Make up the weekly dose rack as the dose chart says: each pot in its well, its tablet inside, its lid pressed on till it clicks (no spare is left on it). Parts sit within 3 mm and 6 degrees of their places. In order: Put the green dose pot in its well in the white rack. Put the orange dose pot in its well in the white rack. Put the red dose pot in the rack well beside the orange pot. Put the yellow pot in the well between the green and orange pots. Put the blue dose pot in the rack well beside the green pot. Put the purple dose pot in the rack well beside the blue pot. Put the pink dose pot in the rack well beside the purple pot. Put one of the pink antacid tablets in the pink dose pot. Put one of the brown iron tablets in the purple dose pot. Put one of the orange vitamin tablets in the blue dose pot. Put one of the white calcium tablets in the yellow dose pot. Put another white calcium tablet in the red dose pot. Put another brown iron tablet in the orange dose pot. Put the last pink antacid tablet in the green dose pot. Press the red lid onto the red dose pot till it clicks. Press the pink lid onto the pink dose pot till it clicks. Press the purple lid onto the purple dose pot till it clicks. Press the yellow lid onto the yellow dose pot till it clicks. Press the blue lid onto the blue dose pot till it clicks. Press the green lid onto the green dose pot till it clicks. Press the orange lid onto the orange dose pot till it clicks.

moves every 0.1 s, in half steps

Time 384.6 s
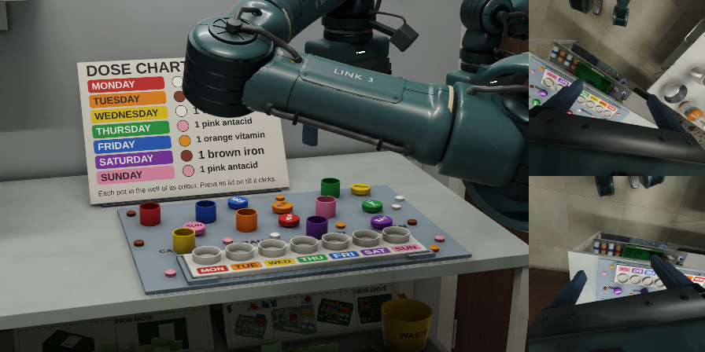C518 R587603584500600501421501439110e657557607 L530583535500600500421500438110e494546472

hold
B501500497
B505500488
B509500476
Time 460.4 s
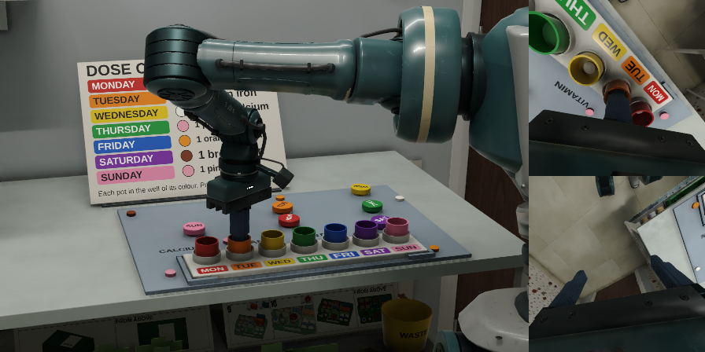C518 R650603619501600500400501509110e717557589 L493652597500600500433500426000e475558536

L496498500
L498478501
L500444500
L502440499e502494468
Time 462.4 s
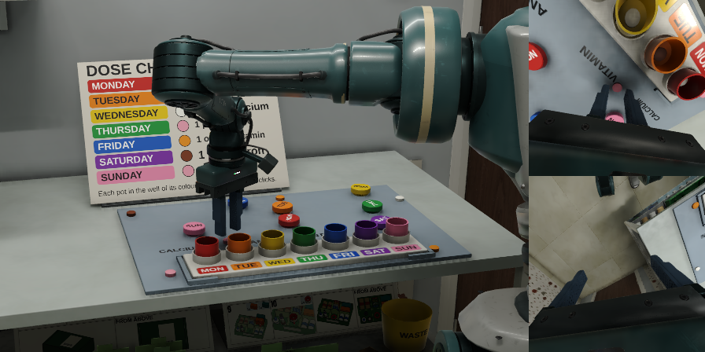C518 R650603619501600500400501509110e717557589 L487652618500600500433500426027e476565551

L499532498
L500512500500500500497
L500504500
L500502500500500500496
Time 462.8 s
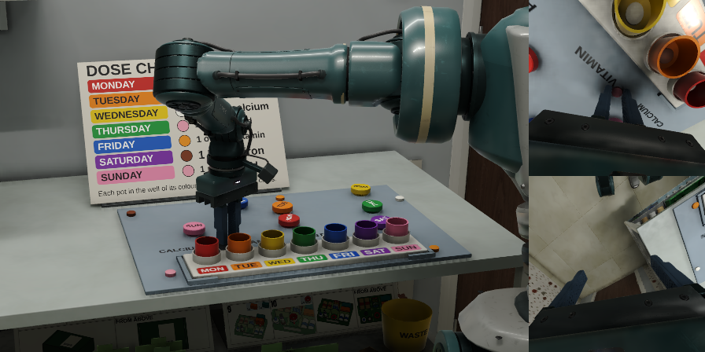C518 R650603619501600500400501509110e717557589 L487657618500600500433500426017e476566553

L500502500
L500504500
hold
hold
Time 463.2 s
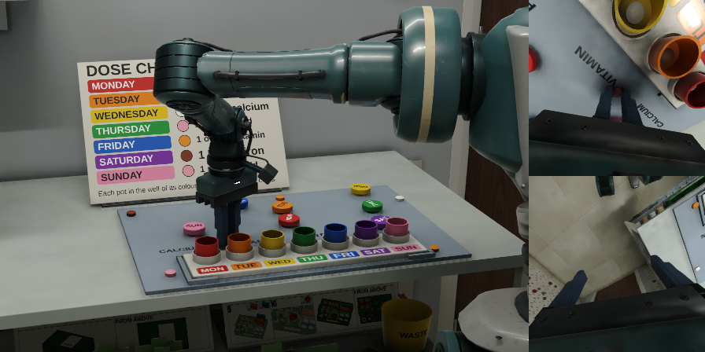C518 R650603619501600500400501509110e717557589 L487657618500600500433500426017e476566553

L519486493
L538468486
L551452481
L559444478
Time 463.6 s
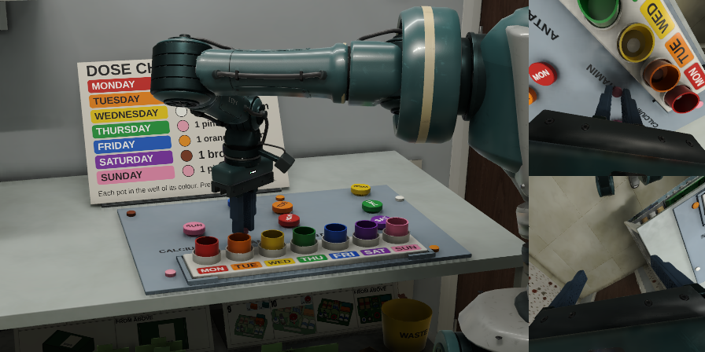C518 R650603619501600500400501509110e717557589 L496649614500600500433500426017e475564550

L565444477
L569454475
L576478471
L579502471
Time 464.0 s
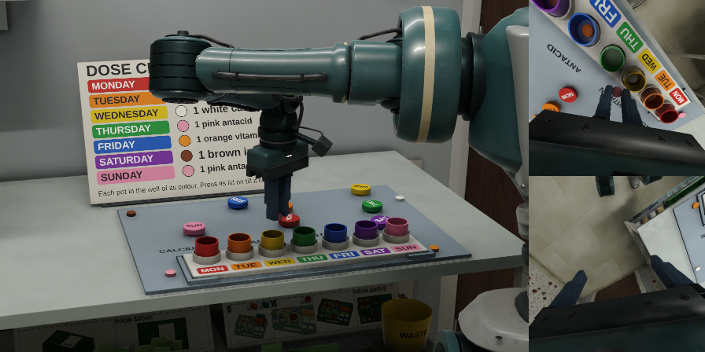C518 R650603619501600500400501509110e717557589 L511642609500600500433500426017e475563547

L569518475
L556524480
L531516489
L511506496
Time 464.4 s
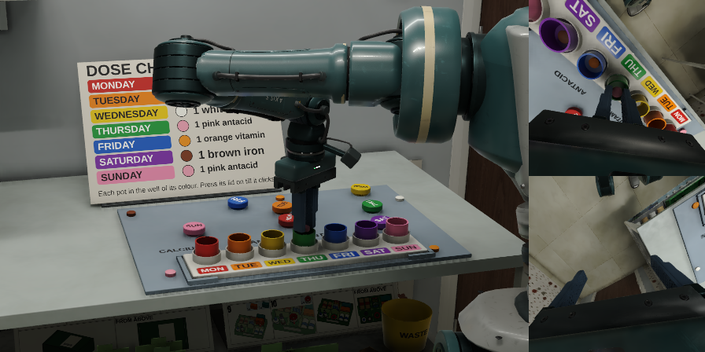C518 R650603619501600500400501509110e717557589 L521645606500600500433500426017e476565552

hold
hold
L498500501500500500513
hold
hold
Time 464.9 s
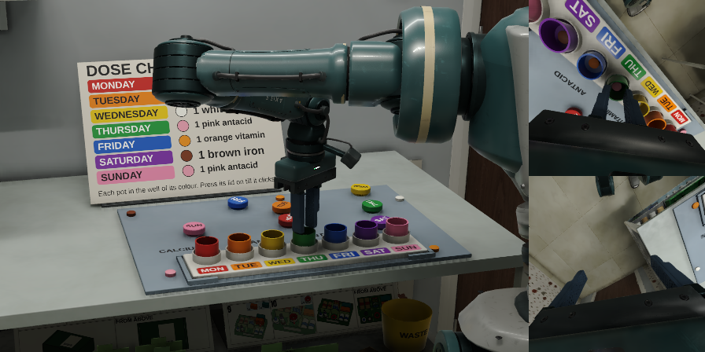C518 R650603619501600500400501509110e717557589 L521646606500600500433500426028e476565552

L500500500
hold
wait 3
L500500500500500500470
hold
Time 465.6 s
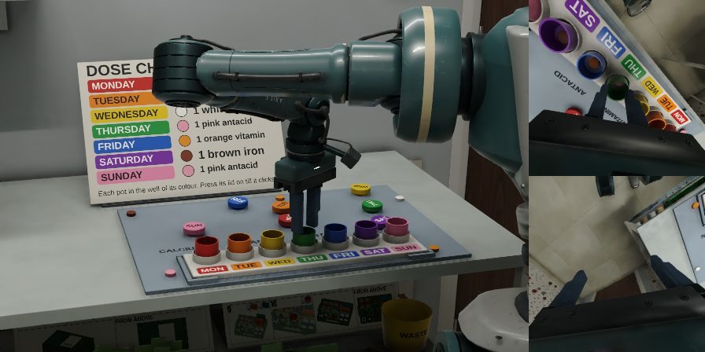C518 R650603619501600500400501509110e717557589 L521646606500600500433500426028e476565552

hold
hold
hold
hold
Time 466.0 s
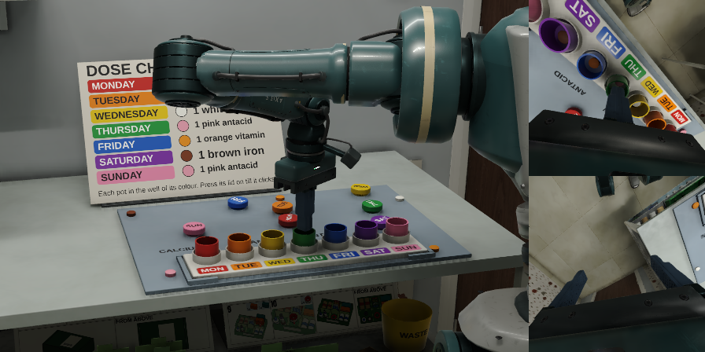C518 R650603619501600500400501509110e717557589 L521646606500600500433500426000e476565552

hold
L501502497
L500512496
L501528497
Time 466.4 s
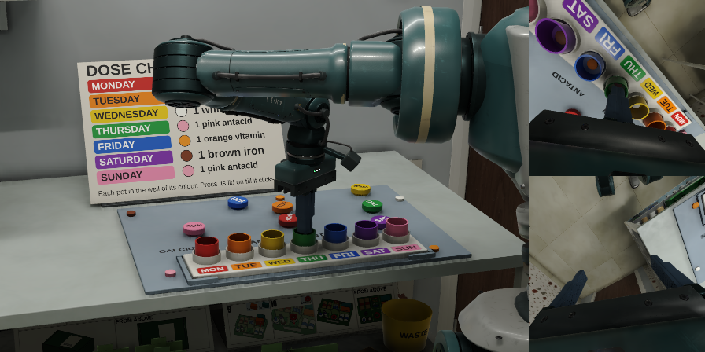C518 R650603619501600500400501509110e717557589 L521647605500600500433500426000e476565552

L500532500
L500526500
L500514500
L499506503
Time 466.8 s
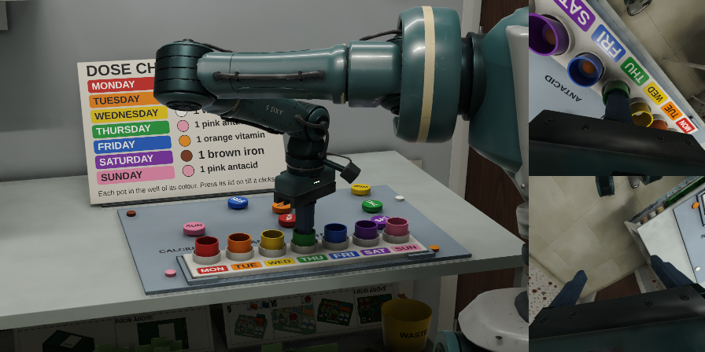C518 R650603619501600500400501509110e717557589 L521652605500600500433500426000e476566553

L498502504
L497502507
hold
L498498504
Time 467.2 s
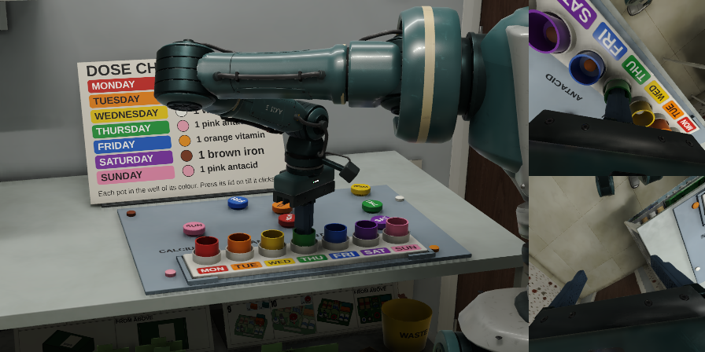C518 R650603619501600500400501509110e717557589 L520652606500600500433500426000e476567554

L500496500
L502496496
L503500493
L501504495
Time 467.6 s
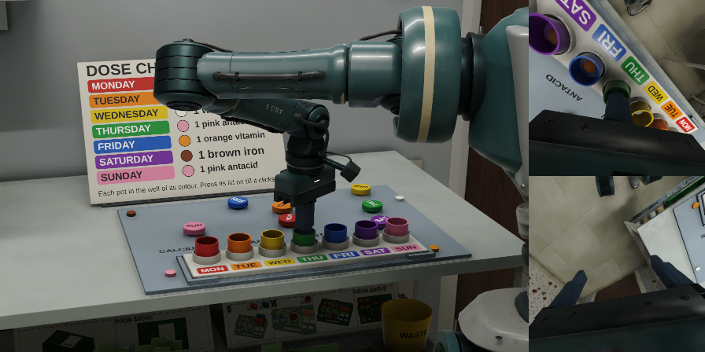C518 R650603619501600500400501509110e717557589 L521651605500600500433500426000e476566553

L500506500
hold
L498502504
L496502505
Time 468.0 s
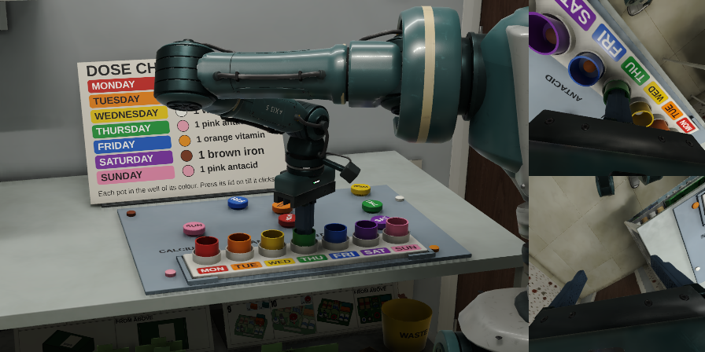C518 R650603619501600500400501509110e717557589 L521652606500600500433500426000e476566553

L497502507
L498498504
L500478500
L501444497
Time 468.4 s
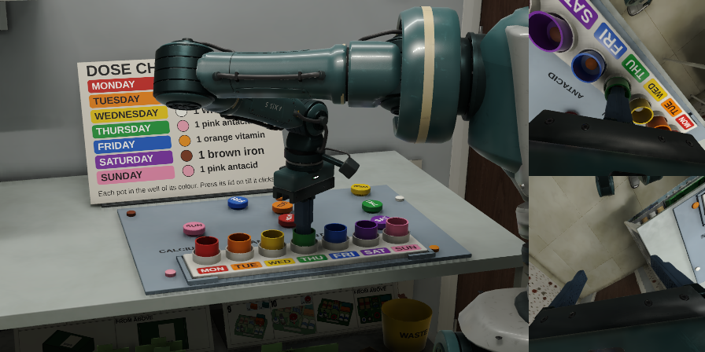C518 R650603619501600500400501509110e717557589 L520648606500600500433500426000e476566553

L501440497
L502470499
L500494500
hold
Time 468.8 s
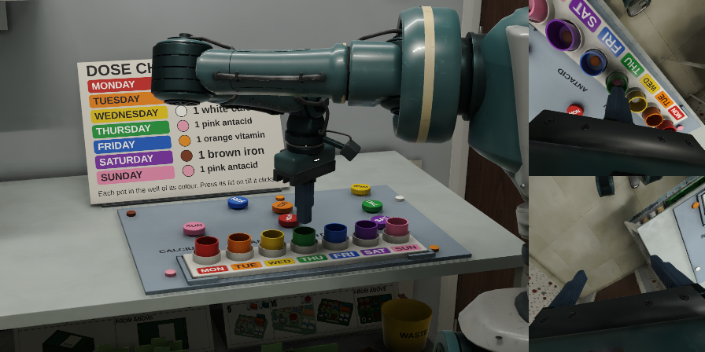C518 R650603619501600500400501509110e717557589 L520642606500600500433500426000e476564550

hold
L496498528500500500540
L492500556500500500540
L489508579500500500540
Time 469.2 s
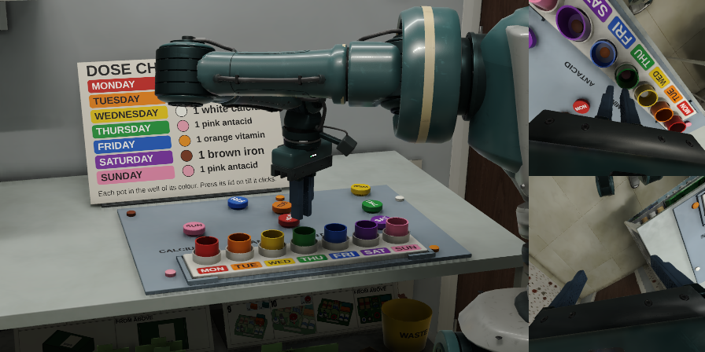C518 R650603619501600500400501509110e717557589 L519642614500600500433500426017e476566554

L486520590500500500540e518518569
L485526595500500500533
L484528594
L487530580
